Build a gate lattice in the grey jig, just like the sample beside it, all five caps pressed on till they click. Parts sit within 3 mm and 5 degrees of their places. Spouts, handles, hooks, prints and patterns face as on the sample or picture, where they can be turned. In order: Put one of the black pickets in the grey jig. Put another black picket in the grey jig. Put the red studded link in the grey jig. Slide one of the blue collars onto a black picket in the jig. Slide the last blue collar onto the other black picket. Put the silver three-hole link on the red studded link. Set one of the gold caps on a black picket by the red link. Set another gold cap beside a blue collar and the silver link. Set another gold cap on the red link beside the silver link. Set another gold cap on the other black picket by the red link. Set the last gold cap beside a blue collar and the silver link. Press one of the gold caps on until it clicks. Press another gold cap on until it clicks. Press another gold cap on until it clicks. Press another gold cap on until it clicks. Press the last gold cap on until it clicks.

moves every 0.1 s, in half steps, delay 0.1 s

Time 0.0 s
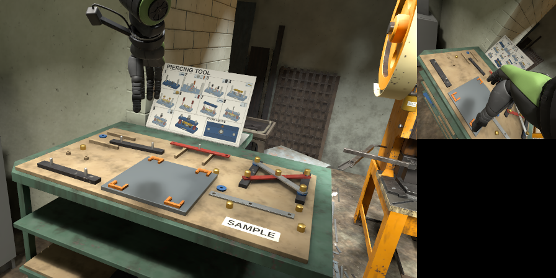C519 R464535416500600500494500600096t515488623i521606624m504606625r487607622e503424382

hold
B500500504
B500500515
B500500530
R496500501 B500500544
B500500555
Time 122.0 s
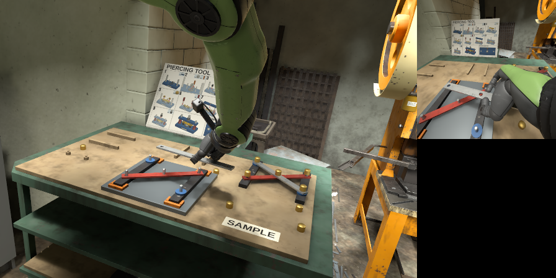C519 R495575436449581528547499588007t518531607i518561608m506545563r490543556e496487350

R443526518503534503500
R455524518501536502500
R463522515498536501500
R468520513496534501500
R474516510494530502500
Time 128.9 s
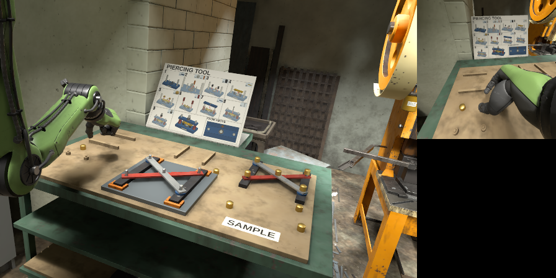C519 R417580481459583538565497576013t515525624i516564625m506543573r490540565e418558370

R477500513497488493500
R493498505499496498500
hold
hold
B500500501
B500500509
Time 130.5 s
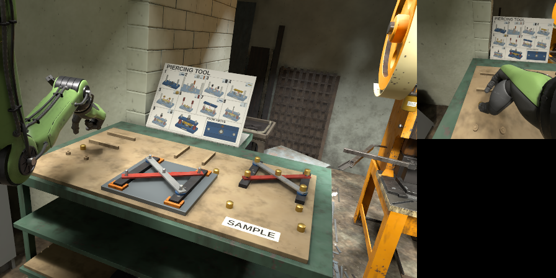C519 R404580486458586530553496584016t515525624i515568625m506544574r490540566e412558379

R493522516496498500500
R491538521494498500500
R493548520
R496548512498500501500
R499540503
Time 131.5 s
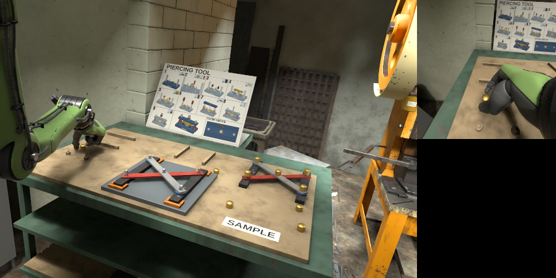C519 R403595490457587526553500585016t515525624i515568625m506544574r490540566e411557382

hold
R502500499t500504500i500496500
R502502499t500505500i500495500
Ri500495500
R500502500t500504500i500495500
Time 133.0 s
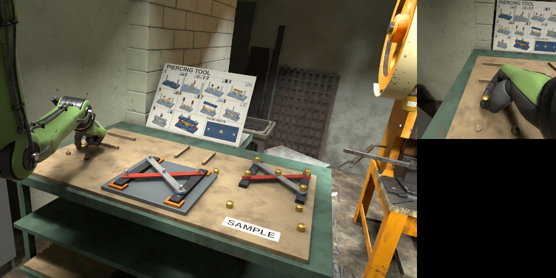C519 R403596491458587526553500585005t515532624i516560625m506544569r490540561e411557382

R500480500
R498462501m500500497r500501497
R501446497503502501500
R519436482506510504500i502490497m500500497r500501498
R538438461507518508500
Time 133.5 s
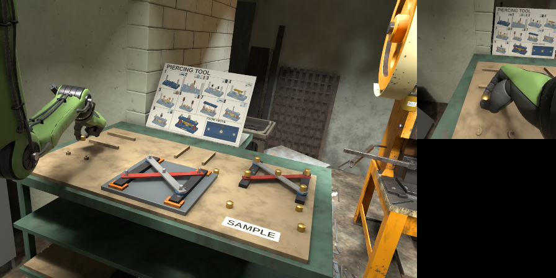C519 R403586490457586528554499584005t515532624i516560625m506544565r490541557e411557383

R559456442510522509500
R573478428509524507500m500501498r500501499
R578492421508520503500
R578496421506516500500
R577500422503510497500
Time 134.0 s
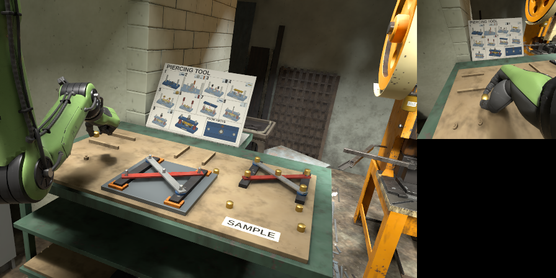C519 R422577473460581543569496572005t515532624i516560625m506545562r490542556e426557364

R576500420500506496500
R573498419498500494500
R568498421495494493500
R558498430493490494500
R550500437489486494500t502510498r500501500
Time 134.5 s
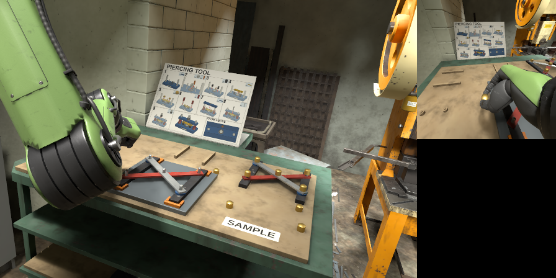C519 R442577451464583542570494571005t515532624i516560625m506545562r490542556e460540343

R545506445484482493500
R540512454484480493500
R528522472491482499500
R514528486500488504500
R504518494501494504500
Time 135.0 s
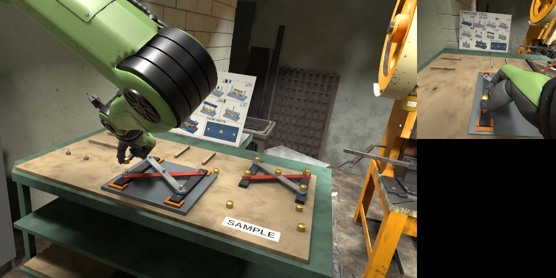C519 R452581439461588528557499582005t516532624i516560625m506545562r490543556e487511344

hold
R500500500
hold
hold
R500500500499508498500
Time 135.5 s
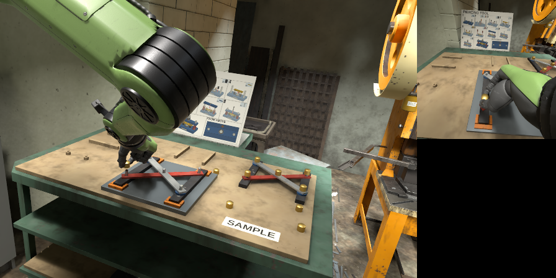C519 R452583438459587528556499583005t516532624i516560625m506545562r490543556e486511343

R499502498497516497500
R499504496495518498500
R499504496495518498500
R500506500497512497500
R500510500
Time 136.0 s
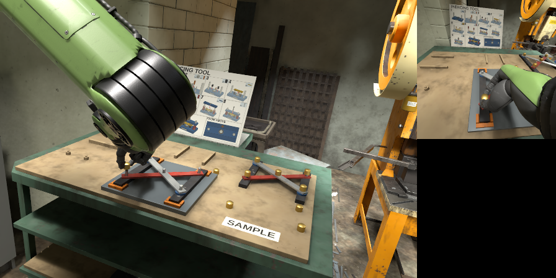C519 R452583438465589530567501574005t516532624i516560625m506545562r490543556e481517340

R500516500
R500516500
hold
R500502500
Rt502510497
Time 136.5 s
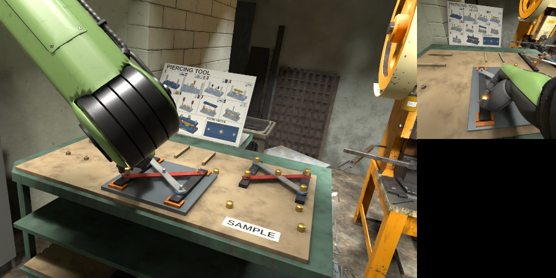C519 R452587438466589530567500574005t516532624i516560625m506545562r490543556e477522338

hold
Rt502508498i501493498
Rt500503499i500497499
Rt499499500i500501500
Rt499498500i500502500
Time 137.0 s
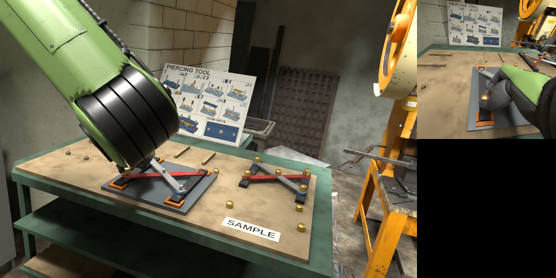C519 R452587438466589530567500574006t517531624i516560626m506545562r490543556e477522338

Rt500497500i500503500
Rt500496500i500504500
Rt499495500i499506500m500499505r500498504
Ri499505500m500499506r500497506
Rm500500506r500497507
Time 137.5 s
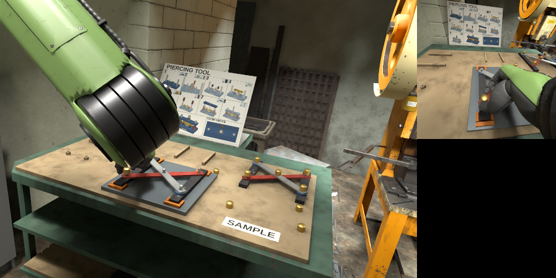C519 R452587438466589530567500574015t515526624i516567626m506544565r490542558e477522338

Rm500500504r500499506
R500498500m500501504
R498482501m500500502
R503464503m500500502r500500501
R524458516500506500500m500500502
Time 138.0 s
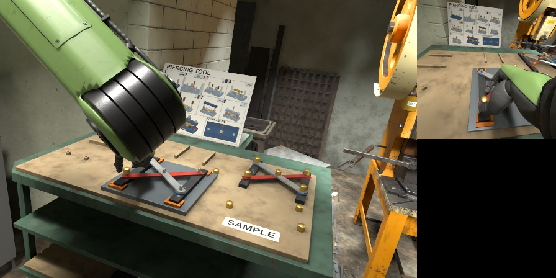C519 R452584438466589530567501574017t515525624i515569626m507544571r490540565e479520339

R549462530499516498500
R572476540502524495500m500500502
R589490544504530494500
R595498544506532493500
R596500541508534493500
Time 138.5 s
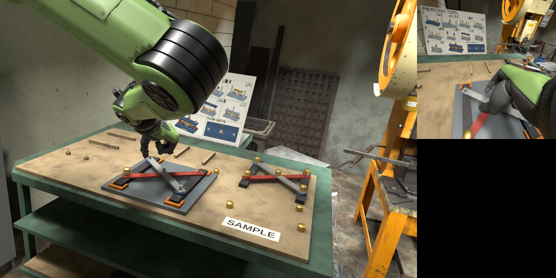C519 R470577448475589538580497559017t515525624i515569626m507544574r490540566e490508350

R593500538509536494500
R588498536509534494500
R584500533507534495500
R579502531506536498500
R569502528506536500500
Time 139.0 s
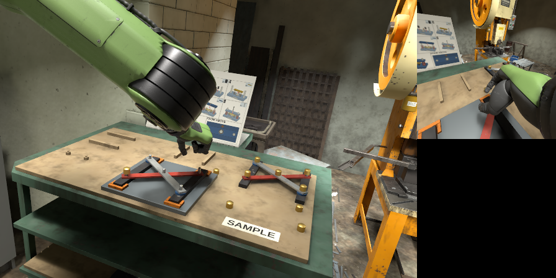C519 R495578457494587549595490530017t515525624i515569626m507544574r490540566e487516355

R562502527503536501500
R550506523501534502500
R536508520500528504500
R520504512501516504500
R506498504501506502500
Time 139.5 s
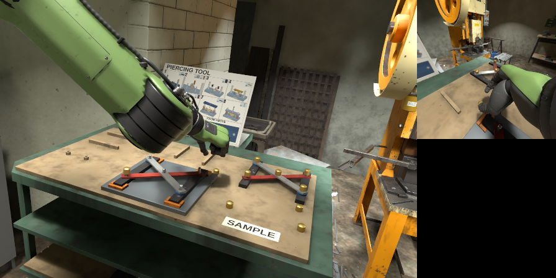C519 R509580464506586551600493501017t515525624i515569626m507544574r490540566e480528365

hold
hold
hold
hold
R505510507499504503500
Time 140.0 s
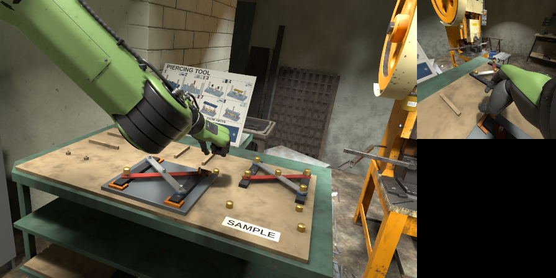C519 R509580464507586551600493499017t515525624i515569626m507544574r490540566e479529366

R511524513500506504500
R516538517500504506500
R516548517500500506500
R508548510500498504500
R503540503500498504500
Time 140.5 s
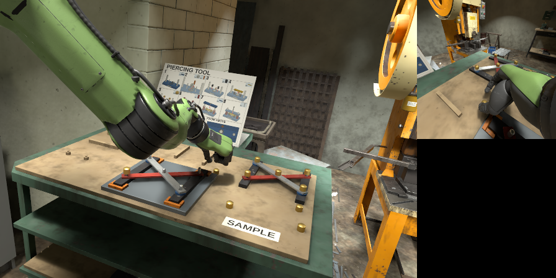C519 R512589468503586550600498497017t515525624i515569626m507544574r490540566e474534371

R502528499499498503500
R499520498
R500510500
R500502500500500500500
hold
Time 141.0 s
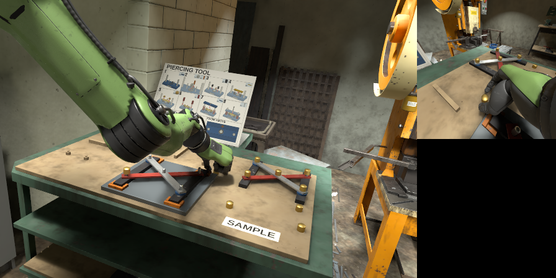C519 R513595468501587550600500499017t515525624i515569626m507544574r490540566e472537373

hold
R500502500t500504500i500495500
R501504502t500505500i500494500
R499502503502498499500i500494500
Rt500504500i501494500
R499500498500500500500t500504500i501494500
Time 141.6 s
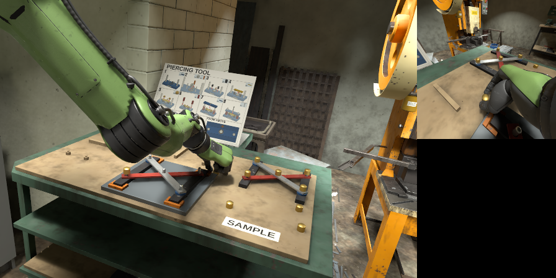C519 R513596468500587550600500500009t515529624i515563626m507544574r490540566e471537374

Rt500504500i501494500
Rt500502500i500496499
Rt501506498i501493497m500499498r500500499
Rt501511496i502489495m500500497r500500497
Rt501512496m500500497
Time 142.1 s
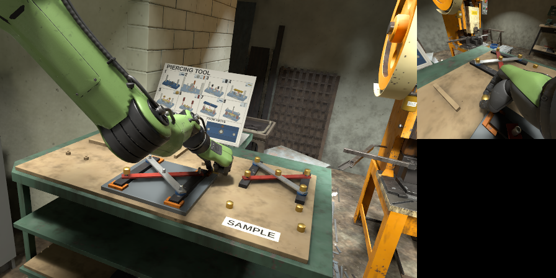C519 R513596468500587550600500499005t515531625i516559625m507544573r490540565e471537373

Ri501489497m500500497r500500497
Rm500500497r500500497
R500498500m500500497
R500490500m500500497r500500497
R500480500501500497500
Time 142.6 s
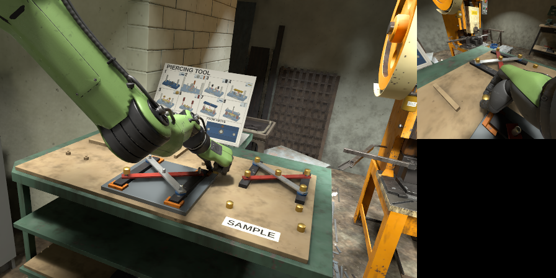C519 R513596468500587550600500499005t515532624i516558626m507544568r490540560e471537373

R498466501501502497500i502489496m500500497r500501497
R496452500502502495500
R481436501503498492500m500500497
R461430500503492492500m500501498r500501499
R431450500502482495500
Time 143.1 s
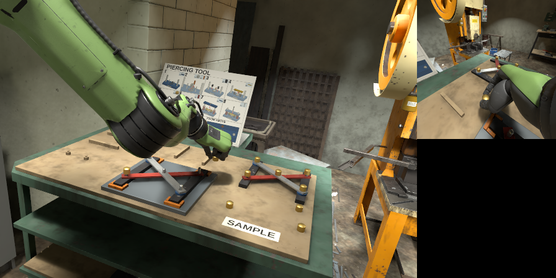C519 R510583468504585552600495500005t515531624i516558626m507544564r490541557e476533370

R408476500500474500500
R397494500499470503500m500500499r500501499
R394502499497470503500
R393504497498470505500
R395504496500470504500
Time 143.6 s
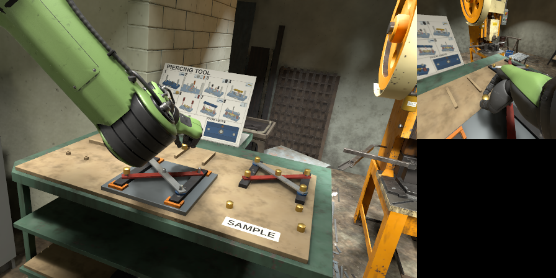C519 R484577468491586551597496525005t515531624i516558626m507545563r490543556e475533363

R402506498498474505500
R413510498497478503500
R444520499497484503500
R474530500496492501500
R491524499496496501500
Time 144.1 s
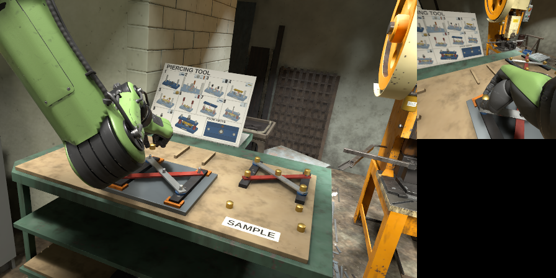C519 R463580467479586546590499543005t515531624i516558626m507545563r490543556e464542360

hold
hold
hold
R498502501497498499500
R498504501497496497500
R500508500
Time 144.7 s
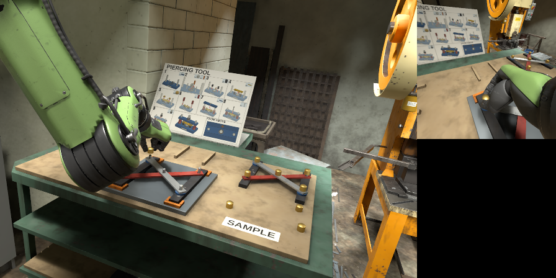C519 R462583467478587544589500545005t515531624i516558626m507545563r490543556e462544360

R500510500497498499500
R499514498
R500514500500498500500
R500510500
hold
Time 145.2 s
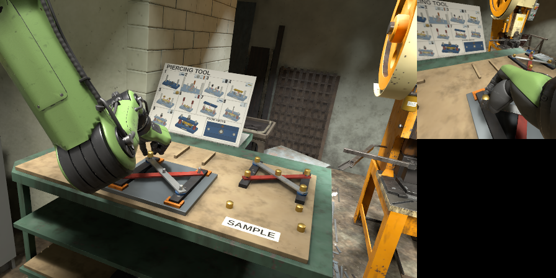C519 R462586466478588542588500547005t515531624i516558626m507545563r490543556e460544360

hold
hold
Rt501506499i501495499
Rt500499500i500499500
Rt500499500i500501500
Rt500497500i500502500
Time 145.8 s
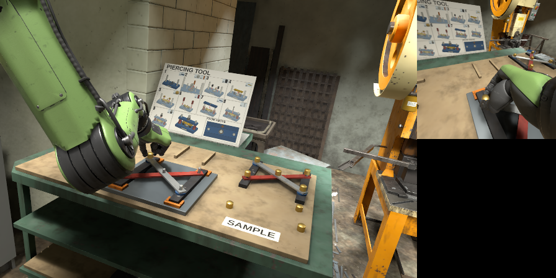C519 R462586466478588542588500547006t515531624i516559626m507545563r490543556e460544360

Rt500497500i499504500
Rt500494500i499509500m500500502r500499503
Rt500496500m500497504r500499505
Rt500499500m500500505r500499505
Rm499500506r500499506
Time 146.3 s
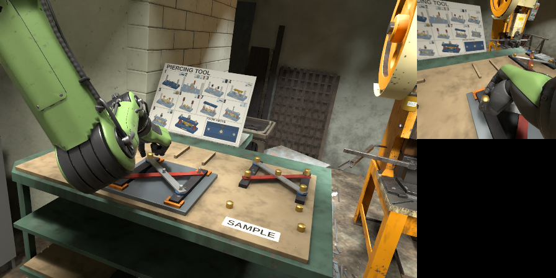C519 R462586466478588542588500547016t515524624i515568626m507544565r490542558e460544360

Rm499500506r500499505
R500490500502500499500m500500505r500499504
R500474500506498498500i500499499m500499503
R506466493512494497500m500500502
R518464486517484495500
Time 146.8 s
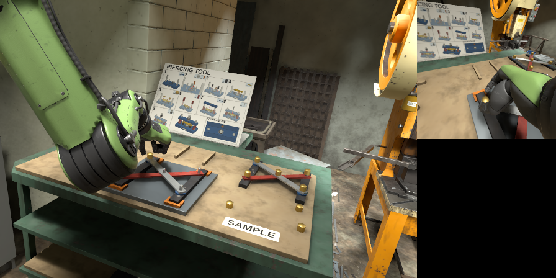C519 R462584467478587543588498548016t515525624i515569626m506543573r490540565e462543359

R529472482519476494500
R536484481515472494500
R540494482509470494500
R539498484505468496500
R538502483502468499500
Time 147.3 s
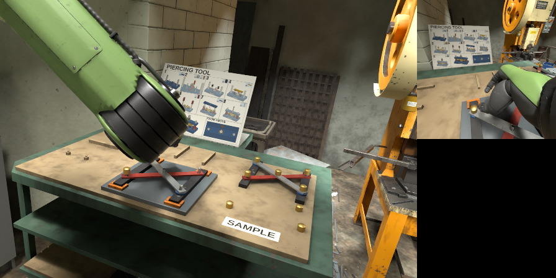C519 R470577462472582549575487565016t515525624i515569625m506543574r490540566e481524352

R539502480498470501500
R542502477496470501500
R544502476495472504500
R549502472491474506500
R553502466489476504500
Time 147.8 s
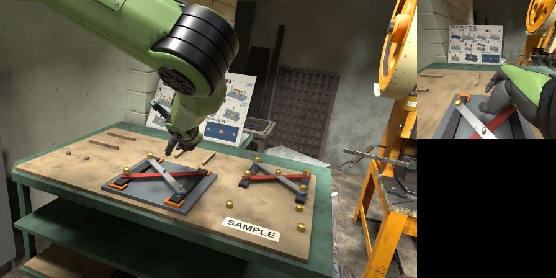C519 R481578456458583538554488584016t515525624i515569625m506543574r490540566e494502356

R557500460487478505500
R563498453486480508500
R567498447484484509500
R573498439484490509500
R576498431484494509500
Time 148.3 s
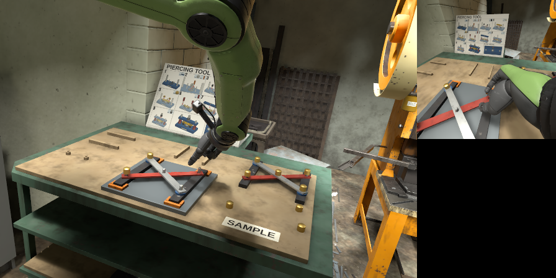C519 R498579444447583518536502593016t515525624i515569625m506543574r490540566e499488364

R574498427485500506500
R566500428490504506500
R558502430496508506500
R545506439500512504500
R531508453501512504500
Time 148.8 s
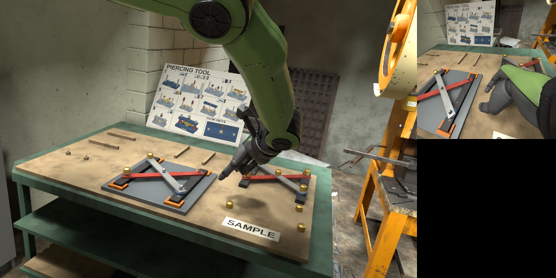C519 R517579424442581511537514592016t515525624i515569625m506543574r490540566e499487363

R519506471503508501500
R506504489
hold
hold
hold
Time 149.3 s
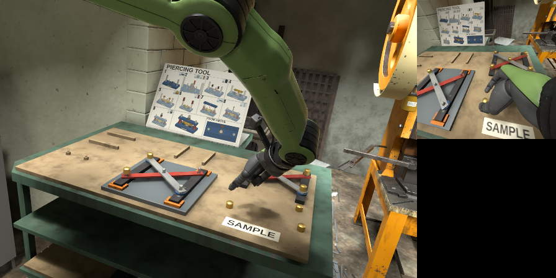C519 R522580418442580515542514590016t515525624i515569625m506543574r490540566e497491359

R497510510501500493500
R494522517505502485500
R491536521507510484500
R492544518506520487500
R495546509504524490500
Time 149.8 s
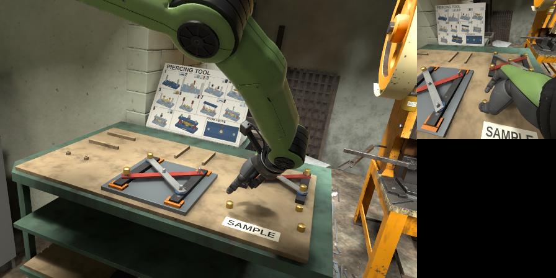C519 R521585421449584519546508589016t515525624i515569625m506543574r490540566e497493357

R496544501505520491500
R497534499503514492500
R498522501501510493500
R498512501
hold
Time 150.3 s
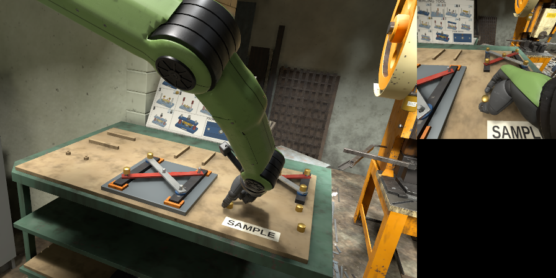C519 R521595422459586530560501580016t515525624i515569625m506543574r490540566e493502351

hold
hold
R501500497t500505500i500496500
R501502497500502500500
Ri500496500
Rt500504500i500496500
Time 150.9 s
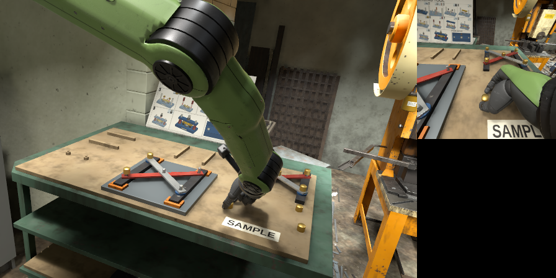C519 R521596422460587530561500579011t515529624i515566625m506543574r490540566e492503351

Rt500504500i500496500
Rt500504500i500496500
Rt500500499i500499500
Rt500504499i500496499
Rt500509497i501491497m500500497r500500497
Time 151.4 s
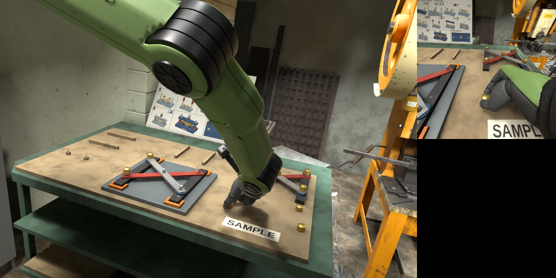C519 R521596422460587530561500579006t515532624i515563626m506543574r490540566e492503351

Rt501511497i502489497
Rm500500497r500500497
Rt501511497m500500497r500500497
Rm500500497
R500492500m500500497r500500497e499494498
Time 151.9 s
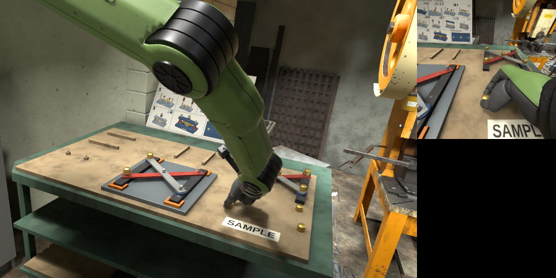C519 R521596422460587530561500579004t515533624i516561625m506543570r490540562e492503351

R500482500m500500497r500501497e500484500
R498478501e499480498
Rt502510497m500500497r500501498
hold
R500500500
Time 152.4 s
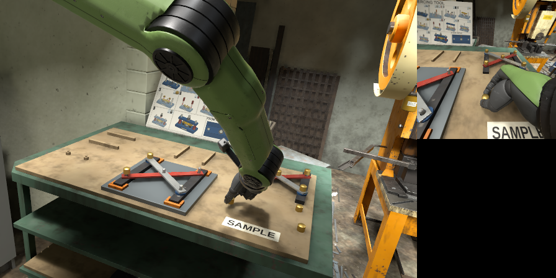C519 R521592422460587530561500579004t515533624i516561625m507544565r490541558e492499351

Rm500501498r500501499
hold
hold
R500490500501498502500
R500480500500494504500
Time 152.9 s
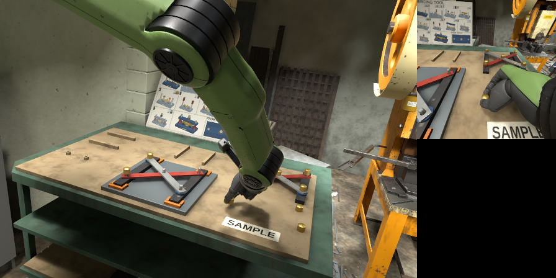C519 R521592422460586530561501579004t516533624i516561625m507545563r490543556e492499351

R503466501497488508500
R502450506496480510500
R487446520493474509500
R466452539491468506500
R440470554492474501500
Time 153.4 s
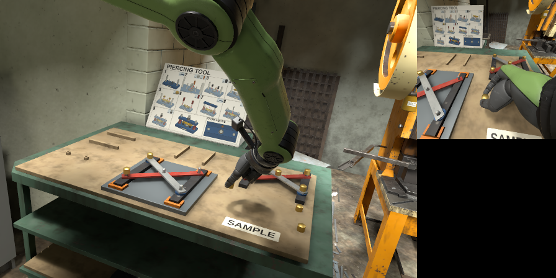C519 R519581425450584519546508588004t516533624i516561625m507545563r490543556e496490357

R420486564496484500500
R409496562497494499500
R406500557499502498500
R412502548503508497500
R417500540505514496500
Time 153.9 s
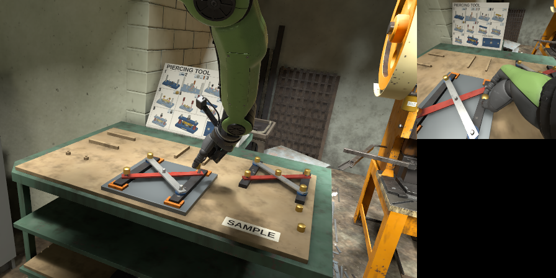C519 R496578440449585511538510592004t516533624i516561625m507545563r490543556e499481366

R425500528503520497500
R436500517503524497500
R447502508503528497500
R457504500504532499500
R474512495507528497500
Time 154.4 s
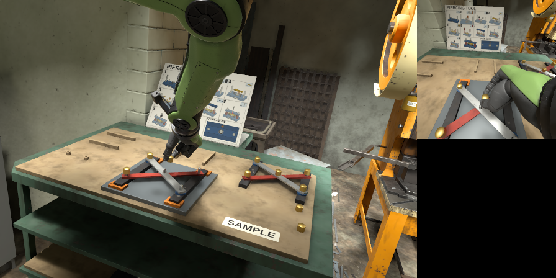C519 R478579446456587524558506582004t516533624i516561625m507545563r490543556e498486362

R489522494509522494500
R496520495507512497500
hold
hold
hold
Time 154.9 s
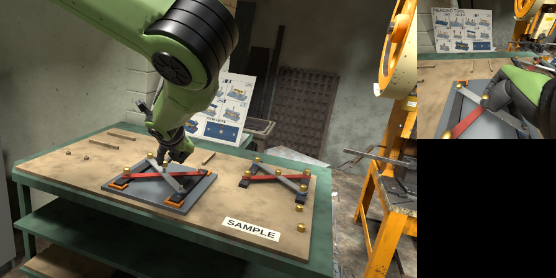C519 R476582445462586534568501573004t516533624i516561625m507545563r490543556e492500351

R497500499499512498500
R497500497496522495500
R496500495496526495500
R497502497496524495500
R497508499499514496500
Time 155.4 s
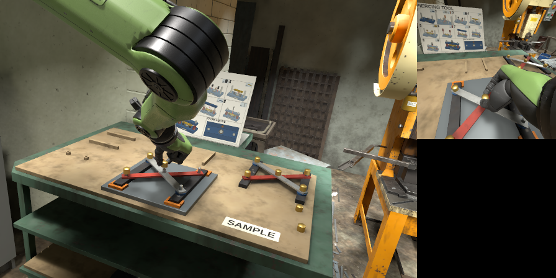C519 R476583445470588537579501562004t516533624i516561625m507545563r490543556e490505349

R500512500
R500514500502498499500
R500516500503496501500
hold
R500502500
